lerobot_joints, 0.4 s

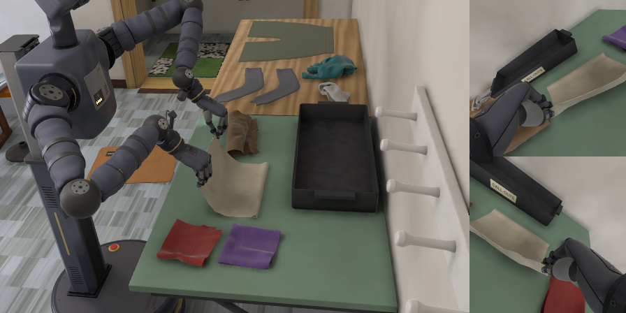R joints 58 53 -71 131 37 -81 76, 459 -151 131, -1 10 -99, 100 0 -1, 0, tips 15 46 125, 23 53 126, 5 49 126, -12 47 122, -28 49 110. L joints 108 36 -127 129 43 -62 113, 460 100 132, -1 -11 -99, -100 -1 1, 0, tips 16 -45 124, 22 -52 126, 6 -48 125, -13 -47 122, -27 -49 109. Torso joints 704. Base. Camera 801 -1345 1019, -16 82 -55, 99 15 -6
{"right_j1.pos": 58.0, "right_j2.pos": 53.2, "right_j3.pos": -71.5, "right_j4.pos": 131.2, "right_j5.pos": 37.5, "right_j6.pos": -80.9, "right_j7.pos": 76.5, "right_grip.pos": 0, "right_thumb_x.pos": 15.2, "right_thumb_y.pos": 46.3, "right_thumb_z.pos": 124.6, "right_index_x.pos": 22.7, "right_index_y.pos": 52.9, "right_index_z.pos": 126.5, "right_middle_x.pos": 5.5, "right_middle_y.pos": 48.8, "right_middle_z.pos": 126.3, "right_ring_x.pos": -12.2, "right_ring_y.pos": 47.2, "right_ring_z.pos": 121.9, "right_little_x.pos": -27.9, "right_little_y.pos": 49.4, "right_little_z.pos": 109.6, "left_j1.pos": 107.8, "left_j2.pos": 35.9, "left_j3.pos": -126.7, "left_j4.pos": 129.1, "left_j5.pos": 42.9, "left_j6.pos": -62.4, "left_j7.pos": 112.9, "left_grip.pos": 0, "left_thumb_x.pos": 16.2, "left_thumb_y.pos": -44.7, "left_thumb_z.pos": 124.3, "left_index_x.pos": 21.9, "left_index_y.pos": -52.3, "left_index_z.pos": 126.3, "left_middle_x.pos": 6.5, "left_middle_y.pos": -48.3, "left_middle_z.pos": 125.2, "left_ring_x.pos": -12.8, "left_ring_y.pos": -46.7, "left_ring_z.pos": 121.9, "left_little_x.pos": -27.2, "left_little_y.pos": -48.9, "left_little_z.pos": 109.3, "t1.pos": 704.3, "forward.pos": 0.0, "left.pos": 0.0, "turn_left.pos": 0.0}

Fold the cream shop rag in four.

{"right_j1.pos": 61.4, "right_j2.pos": 48.7, "right_j3.pos": -69.6, "right_j4.pos": 119.0, "right_j5.pos": 46.1, "right_j6.pos": -79.3, "right_j7.pos": 68.9, "right_grip.pos": 0, "right_thumb_x.pos": 20.4, "right_thumb_y.pos": 85.7, "right_thumb_z.pos": 101.6, "right_index_x.pos": 18.0, "right_index_y.pos": 26.5, "right_index_z.pos": 113.3, "right_middle_x.pos": 4.9, "right_middle_y.pos": 36.4, "right_middle_z.pos": 118.9, "right_ring_x.pos": -12.2, "right_ring_y.pos": 47.2, "right_ring_z.pos": 121.9, "right_little_x.pos": -27.9, "right_little_y.pos": 49.3, "right_little_z.pos": 109.6, "left_j1.pos": 107.9, "left_j2.pos": 34.5, "left_j3.pos": -125.1, "left_j4.pos": 117.5, "left_j5.pos": 54.6, "left_j6.pos": -55.4, "left_j7.pos": 100.6, "left_grip.pos": 0, "left_thumb_x.pos": 20.2, "left_thumb_y.pos": -81.7, "left_thumb_z.pos": 102.5, "left_index_x.pos": 18.5, "left_index_y.pos": -26.4, "left_index_z.pos": 113.6, "left_middle_x.pos": 5.2, "left_middle_y.pos": -37.8, "left_middle_z.pos": 118.7, "left_ring_x.pos": -12.8, "left_ring_y.pos": -46.6, "left_ring_z.pos": 122.0, "left_little_x.pos": -27.1, "left_little_y.pos": -48.4, "left_little_z.pos": 109.2, "t1.pos": 702.9, "forward.pos": -0.1, "left.pos": 0.0, "turn_left.pos": 0.0}
